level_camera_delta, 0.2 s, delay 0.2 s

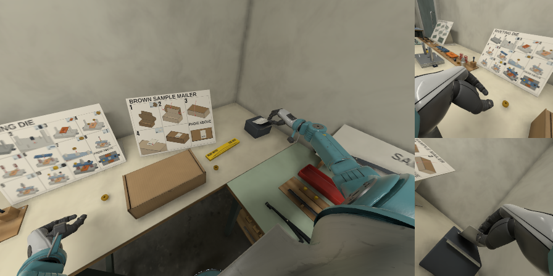R 350 438 638, -33 68 65, -32 -73 61, 0, tips 15 40 123, 21 51 125, 4 54 125. L -395 459 148, -1 64 77, 100 0 1, 6, tips 15 -32 124, 15 -62 126, 7 -43 74. Base. Head -31 42. Camera 569, 0 67 74, 100 0 0

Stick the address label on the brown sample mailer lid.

R496453508500500500500t501509497i500493497m500497499 L500500500500500500501t500500500i500500500m500500500 B500500500
